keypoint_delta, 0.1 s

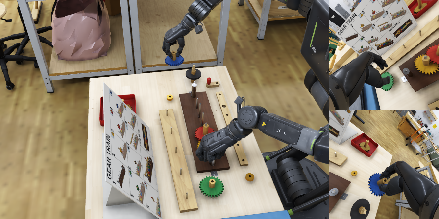R 25 915 1275, 0 100 0, -100 0 -10, 12, tips 15 32 124, 24 58 126, 6 60 125, -10 41 57, -21 41 52. L 142 955 753, 1 100 0, 100 -1 4, 29, tips 15 -25 125, 24 -69 126, 6 -69 125, -10 -40 66, -21 -40 59. Base. Camera 1084, -1 70 72, 100 2 0

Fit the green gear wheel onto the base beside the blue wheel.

R520495445487500498512500503t501511497i499495498m500496498r499501499l500501499 L499512451496500502505500496t500500500i500499499m500500500r500500500l500500500 B500500500
